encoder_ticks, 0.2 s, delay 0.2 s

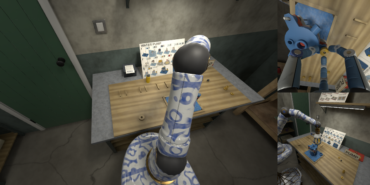R joints 20 29 -27 89 14 65 -35, 443 -312 170, 0 0 -100, 97 -26 0, 31, tips 0 -23 147, 20 12 147, -20 12 146. Torso joints 525. Base. Camera 14 131 705, 62 -17 -77, -26 -97 0
2270,2380,1737,3058,2211,2790,1652,31,0,-23,147,20,12,147,-20,12,146,525,0,0,2048

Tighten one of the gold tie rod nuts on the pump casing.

2361,2364,1868,3056,2139,2778,1121,30,0,-23,147,20,12,147,-20,12,146,525,0,0,2048
